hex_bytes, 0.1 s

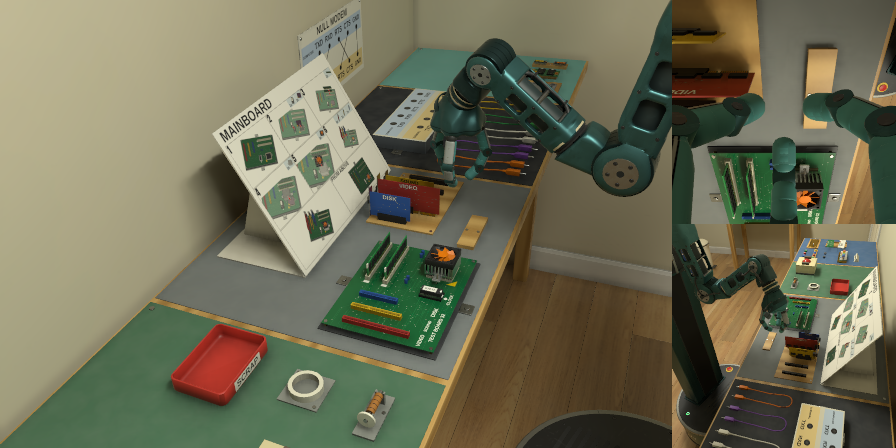R 187 613 1105, 0 100 0, 57 0 -82, 32, tips 0 -24 152, 21 12 152, -21 12 152. Base. Camera 723, -4 54 84, 100 7 0

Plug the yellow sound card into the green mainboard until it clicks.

7EE6B383E800800800C80800800800800800800800800800800800800
